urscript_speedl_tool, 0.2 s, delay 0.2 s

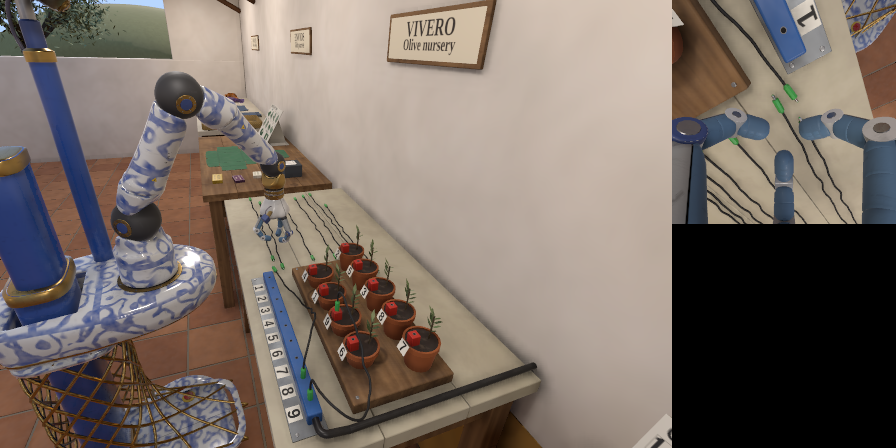R -178 555 986, -1 100 -1, -79 0 61, 30, tips 0 -23 132, 20 12 133, -20 11 132. Base. Camera 680, 1 45 89, 100 -3 0

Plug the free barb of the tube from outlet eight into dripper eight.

speedl(in_tool([-0.003, 0.011, 0.081, -0.03, -0.01, -0.05]), a=5)
rq_move(201)
set_thumb([0.000, 0.000, 0.000])
set_index([0.000, 0.000, 0.000])
set_middle([0.000, 0.000, 0.000])
set_base([0.000, 0.000, 0.00])
